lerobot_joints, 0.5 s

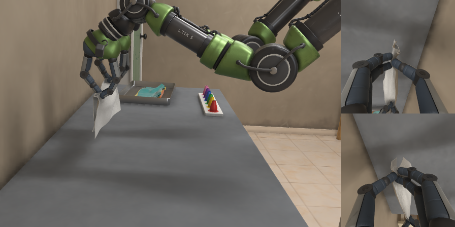R joints -13 35 81 -12 -70 -164, 740 -98 198, 13 0 -99, -99 6 -13, 0, tips 0 -11 143, 12 7 142, -12 -1 146. L joints -13 35 81 -12 -70 -165, 741 95 199, 14 -1 -99, 99 5 14, 0, tips 0 -5 140, 12 -20 145, -12 -19 145. Torso joints 675. Base. Camera 543 942 397, 1 -96 -28, -100 -2 5
{"right_j1.pos": -12.7, "right_j2.pos": 35.4, "right_j3.pos": 81.1, "right_j4.pos": -12.3, "right_j5.pos": -70.4, "right_j6.pos": -164.4, "right_grip.pos": 0, "right_thumb_x.pos": 0.0, "right_thumb_y.pos": -11.0, "right_thumb_z.pos": 142.6, "right_index_x.pos": 11.5, "right_index_y.pos": 7.4, "right_index_z.pos": 142.0, "right_middle_x.pos": -11.5, "right_middle_y.pos": -0.7, "right_middle_z.pos": 145.5, "left_j1.pos": -13.2, "left_j2.pos": 35.3, "left_j3.pos": 81.2, "left_j4.pos": -12.1, "left_j5.pos": -69.7, "left_j6.pos": -164.6, "left_grip.pos": 0, "left_thumb_x.pos": 0.0, "left_thumb_y.pos": -5.2, "left_thumb_z.pos": 140.1, "left_index_x.pos": 11.5, "left_index_y.pos": -19.6, "left_index_z.pos": 144.5, "left_middle_x.pos": -11.5, "left_middle_y.pos": -19.2, "left_middle_z.pos": 144.8, "t1.pos": 675.2, "forward.pos": 0.0, "left.pos": 0.0, "turn_left.pos": 0.0}

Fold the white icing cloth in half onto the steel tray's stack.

{"right_j1.pos": -12.7, "right_j2.pos": 35.2, "right_j3.pos": 81.2, "right_j4.pos": -12.3, "right_j5.pos": -70.2, "right_j6.pos": -164.3, "right_grip.pos": 0, "right_thumb_x.pos": 0.0, "right_thumb_y.pos": 11.5, "right_thumb_z.pos": 130.3, "right_index_x.pos": 11.5, "right_index_y.pos": -1.7, "right_index_z.pos": 138.2, "right_middle_x.pos": -11.5, "right_middle_y.pos": -22.2, "right_middle_z.pos": 133.3, "left_j1.pos": -13.2, "left_j2.pos": 35.2, "left_j3.pos": 81.2, "left_j4.pos": -12.2, "left_j5.pos": -69.6, "left_j6.pos": -164.6, "left_grip.pos": 0, "left_thumb_x.pos": 0.0, "left_thumb_y.pos": -22.3, "left_thumb_z.pos": 127.4, "left_index_x.pos": 11.5, "left_index_y.pos": -1.7, "left_index_z.pos": 137.9, "left_middle_x.pos": -11.5, "left_middle_y.pos": -1.3, "left_middle_z.pos": 138.3, "t1.pos": 675.2, "forward.pos": 8.3, "left.pos": -137.3, "turn_left.pos": -0.4}
